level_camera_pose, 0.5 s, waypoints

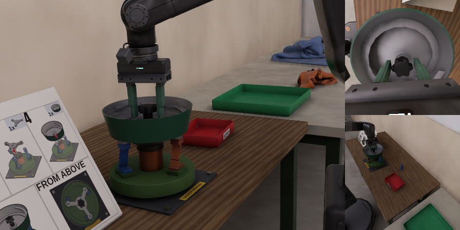R -73 285 1036, 0 100 0, -96 0 30, 52. Base. Camera 465, -2 27 96, 100 6 0
R482571509500600500404500530052 B500500500

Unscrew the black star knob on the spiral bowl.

R482571509500600500432500573012
